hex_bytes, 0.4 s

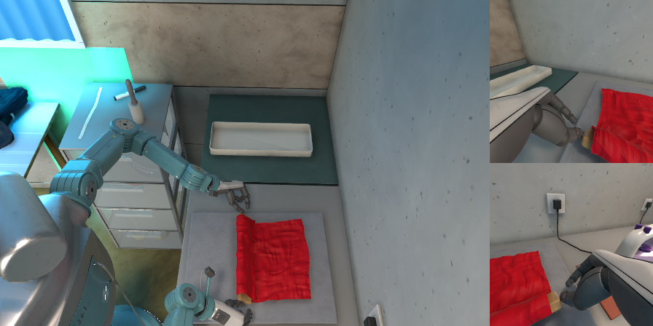R -1 1144 357, 40 79 46, 71 5 -70, 4, tips 15 33 124, 16 60 125, 6 43 75. L -3 1143 698, 41 79 -45, -70 -4 -71, 3, tips 15 -34 124, 15 -60 126, 7 -43 74. Camera 1194, 0 79 62, 100 0 0

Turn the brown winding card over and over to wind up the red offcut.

8A48AB84894964491BEED80080080080080080080080080089674D8436C26546D8ED5800800800800800800800800800
